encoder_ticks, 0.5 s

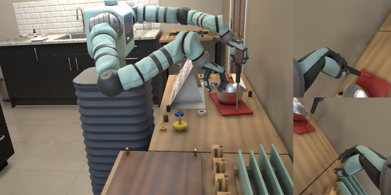R joints 14 59 0 114 84 -92 41, 447 -370 251, 1 0 -100, 98 19 1, 26, tips 13 20 104, 20 58 106, 5 58 106. L joints 84 19 -74 68 73 -76 79, 581 -61 259, 3 2 -100, -96 27 -3, 12, tips 12 -26 104, 20 -49 106, 5 -51 106. Torso joints 371. Base. Camera 355 -1337 605, -15 92 -36, 99 13 -7
2202,2716,2053,3345,3002,1003,2520,26,13,20,104,20,58,106,5,58,106,3009,2261,1206,2823,2880,1189,2951,12,12,-26,104,20,-49,106,5,-51,106,371,0,0,2048

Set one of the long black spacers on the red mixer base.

2203,2716,2053,3345,3002,1003,2520,26,12,20,104,21,59,106,5,58,105,2970,2240,1189,2797,2827,1232,2946,0,13,-37,101,19,-43,104,5,-45,103,371,0,0,2048
